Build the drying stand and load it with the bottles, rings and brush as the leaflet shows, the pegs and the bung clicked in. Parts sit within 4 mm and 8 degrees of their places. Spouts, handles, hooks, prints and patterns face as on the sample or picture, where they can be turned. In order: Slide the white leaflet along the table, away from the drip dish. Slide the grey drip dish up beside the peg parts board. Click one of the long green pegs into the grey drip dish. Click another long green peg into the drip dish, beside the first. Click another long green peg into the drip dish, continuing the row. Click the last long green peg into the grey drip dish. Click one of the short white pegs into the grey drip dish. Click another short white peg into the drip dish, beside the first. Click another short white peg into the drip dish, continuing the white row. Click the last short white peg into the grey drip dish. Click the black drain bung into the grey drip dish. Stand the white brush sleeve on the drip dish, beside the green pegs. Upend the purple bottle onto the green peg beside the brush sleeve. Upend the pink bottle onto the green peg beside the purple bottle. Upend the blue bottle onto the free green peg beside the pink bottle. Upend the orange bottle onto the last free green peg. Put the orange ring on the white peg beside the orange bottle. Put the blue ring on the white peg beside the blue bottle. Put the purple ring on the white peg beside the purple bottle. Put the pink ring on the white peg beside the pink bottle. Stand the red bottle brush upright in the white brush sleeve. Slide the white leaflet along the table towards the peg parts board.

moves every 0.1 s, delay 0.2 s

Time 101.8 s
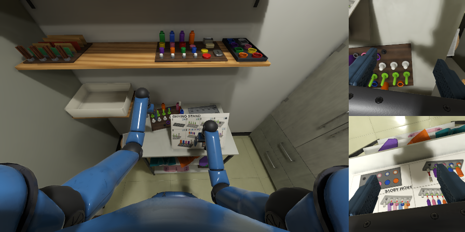C552 R553694340500600500400500500094e556654262 L457670379500600500400500501094e453636303 E500552

hold
R501498495501500500500
R503495487502500500500
R505492478504500500500
R507489470506500500500
R507488467506500500500
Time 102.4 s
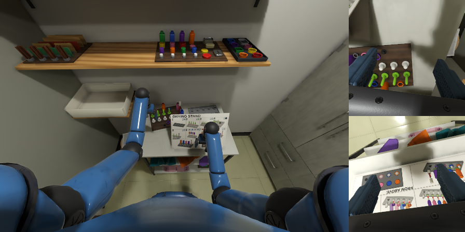C552 R553693336500600502400500500094e556654259 L457670379500600500400500501094e453635302 E500552

R507489469506500500500
R505492476504500500500
R504494483503500500500
R503497491
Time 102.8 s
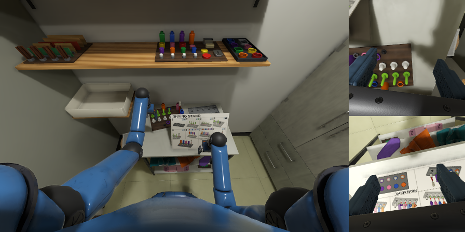C552 R556688323500599512400500500094e557655242 L457670379500600500400500501094e453635303 E500552

R501499497
hold
hold
hold
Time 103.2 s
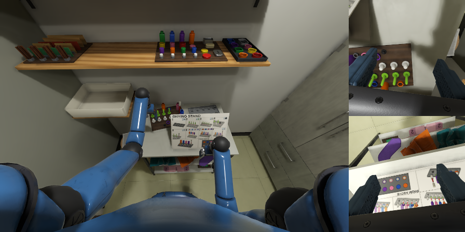C552 R557686319500599514400500500094e557655235 L457670379500600500400500501094e453635303 E500552

R500502499 L500502499
R500508500e500508500 L500508499e500509500
R500516500e500517500 L500516500e500517500
R500522500e500521499 L500522500e500521500
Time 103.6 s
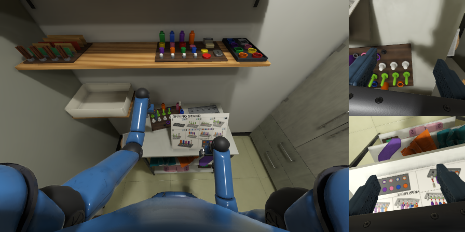C552 R557687319500599514400500500094e557655236 L457670379500600500400500501094e453635303 E500552

R500525500e500520498 L500524501e500521499
R500524500e500520498 L500523500e500521499
R500521500e500520499 L500521499e500520500
R500517499e500520500 L500518499e500519500
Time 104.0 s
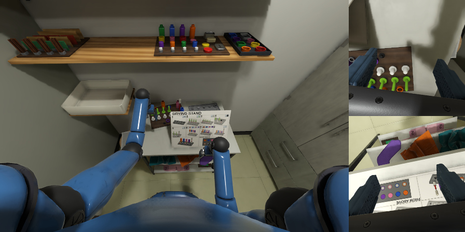C552 R557688319500599514400500500094e557654235 L457671379500600500400500501094e453635302 E500552

R500518499e500520500 L500518500e500519500
R500519500e500520500 L500518500e500520501
R500515500e500520502 L500514500e500519501
Re500514502 L500507500e500512502
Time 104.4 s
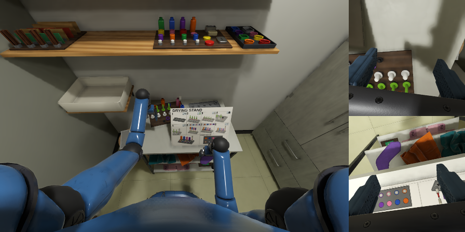C552 R557688319500599514400500500094e557654235 L457671379500600500400500501094e453635302 E500552

R500501500 L500501500
hold
hold
hold
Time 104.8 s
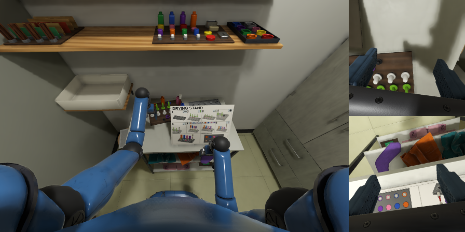C552 R557686319500599514400500500094e557655235 L457669378500600500400500501094e453636303 E500552

L502500500500503497500
L505500501499506494500
L508500501499508492500
L510499501499510490500
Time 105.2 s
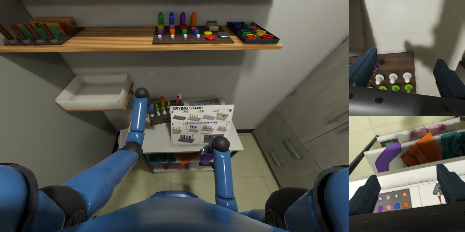C552 R557687319500599514400500500094e557655236 L458670379503600500400503504094e452636303 E500552

L511498501499512488500
L511498501500512487460
L511499501500512487460
L511499500501512487460
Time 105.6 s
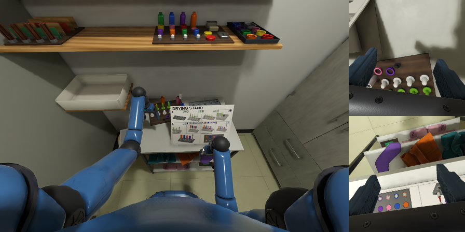C552 R557687319500599514400500500094e557655236 L463669379519598496404519520094e451634305 E500552

L512498501502512487460
L512498501502512487468
L511497501503511486500
L511498501503511486500
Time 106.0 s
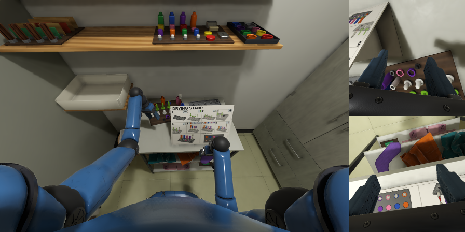C552 R557687319500599514400500500094e557655236 L468669380537593493415537538054e448633306 E500552

L511498501503511487500
L511497501504510487500
L511497501505510486500
L512497501505510486500
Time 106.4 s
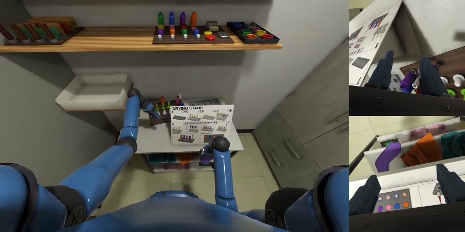C552 R557687319500599514400500500094e557655236 L473668380554583489432551553044e446631308 E500552

L512497502506509486500
L511497502506508486500
L511497501506508486500
L511497501507508486500
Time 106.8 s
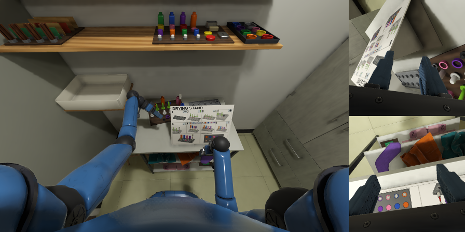C552 R557687319500599514400500500094e557655236 L478666381569571486453558566044e444630309 E500552

L510497501508508486500
L510497501508507486500
L510497501508506486500
L510497501508506486500
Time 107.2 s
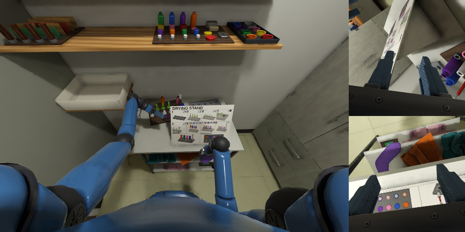C552 R557687319500599514400500500094e557655236 L483665381581556484475558577044e443628311 E500552

L510498500507505488500
L510499499505503490500
L512501498504502493500
L512503498503501496500
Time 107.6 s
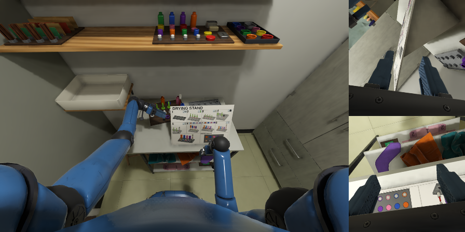C552 R557687319500599514400500500094e557655236 L487664382590541482493552585044e442625314 E500552

L508502499501501499500
hold
L500500500
hold
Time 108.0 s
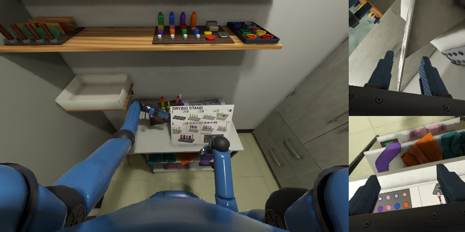C552 R557687319500599514400500500094e557655236 L491665381591537482497550587044e444624314 E500552

hold
hold
L508503496
L517508492
L522510492
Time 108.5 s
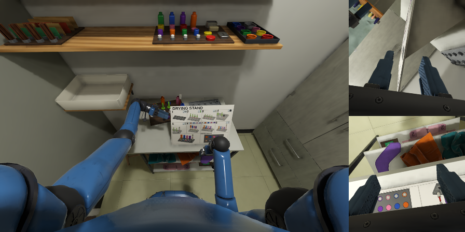C552 R557687319500599514400500500094e557655236 L491665381591537482497550587044e444624315 E500552

L523509494
L520507496
L515506497
L508503498
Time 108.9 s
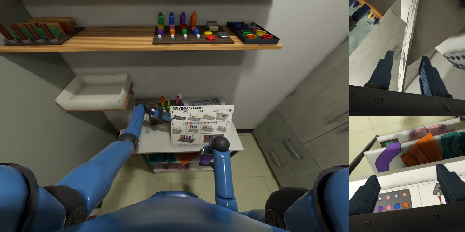C552 R557687319500599514400500500094e557655236 L500669378591537482497550587044e448628311 E500552

hold
L500500500
L500500500500499500460
L500499500500499500460
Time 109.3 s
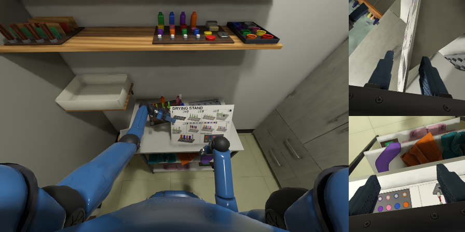C552 R557687319500599514400500500094e557655236 L504671377591537482497550587044e450628311 E500552

L500500499500500500460
hold
L500499500500500500467
hold
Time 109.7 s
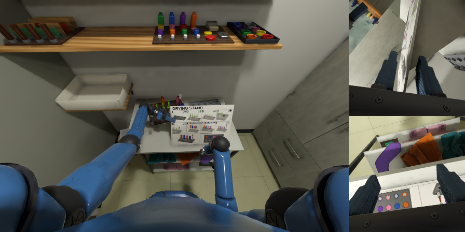C552 R557687319500599514400500500094e557655236 L504671377591537482496550587026e450629310 E500552

hold
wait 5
L509499498
L519499495
L528500492
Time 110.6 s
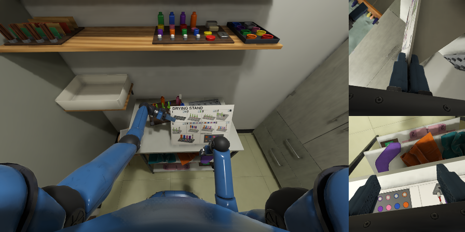C552 R557687319500599514400500500094e557655236 L504671377591537482496550587008e450629310 E500552

L534500490
L537499489500501499500
L536499489
L536499489
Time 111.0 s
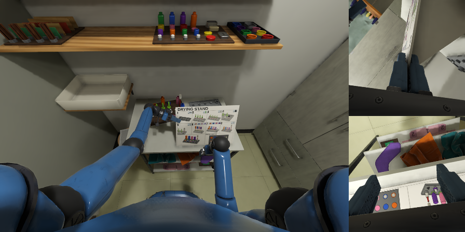C552 R558687319500599514400500500094e557655236 L516671374591537483496550586008e455632307 E500552

L536499489
L536499489
L536499490
L535499490
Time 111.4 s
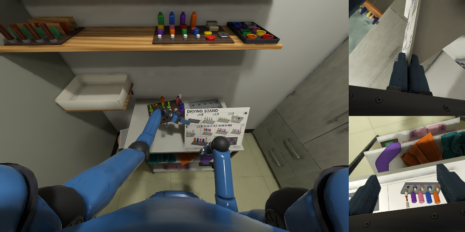C552 R557687319500599514400500500094e557655236 L532671370591537482497550586008e462634304 E500552

L535498490
L536498489
L536499489
L535499490
